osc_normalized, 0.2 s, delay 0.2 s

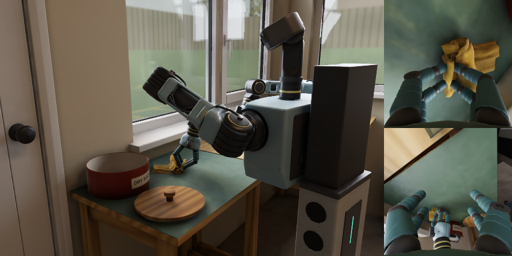R 365 -136 121, 10 36 -93, -96 29 1, 80, tips 18 -48 131, 19 48 131, -19 48 131, -19 -48 131. L 473 68 22, 22 20 -95, 72 63 30, 6, tips 19 14 127, 19 -8 126, -19 -9 126, -19 11 127. Base. Camera -448 830 466, 73 -64 -24, -66 -75 -1

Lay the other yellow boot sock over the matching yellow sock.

[0.000, 0.000, 0.000, 0.000, 0.000, 0.000, -0.45, 0.000, 0.000, 0.000, 0.000, 0.000, 0.000, 0.000, 0.000, 0.000, 0.000, 0.000, 0.000, 0.014, 0.014, 0.006, -0.035, 0.028, -0.001, 1.00, 0.000, -0.012, -0.001, 0.000, 0.010, 0.000, 0.000, 0.008, -0.003, 0.000, -0.008, -0.005, 0.000, 0.000, 0.000]
